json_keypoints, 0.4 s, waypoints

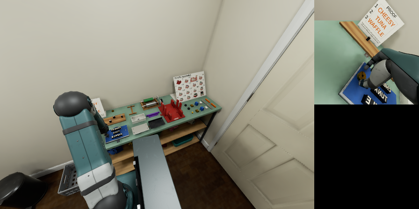R 197 -495 36, 0 0 -100, 24 -97 0, 21, tips 9 20 124, 15 68 125, 7 43 74. Base. Head -105 41. Camera -84 93 797, -20 -73 -66, -97 26 0
{"arm": {"points": [197.1, -494.8, 156.4, 192.1, -475.0, 36.4, 201.9, -514.5, 36.4], "thumb": [9.4, 19.9, 124.4], "index": [15.2, 67.7, 125.1], "middle": [6.6, 43.4, 73.8]}, "base": [0.0, 0.0, 0.000], "head": [-1.835, 0.721]}

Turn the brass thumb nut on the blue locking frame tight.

{"arm": {"points": [203.3, -469.0, 155.9, 198.8, -453.2, 35.9, 207.5, -484.7, 35.9], "thumb": [17.3, 28.4, 123.8], "index": [15.0, 67.9, 125.1], "middle": [6.5, 43.3, 73.4]}, "base": [0.1, 0.0, 0.000]}
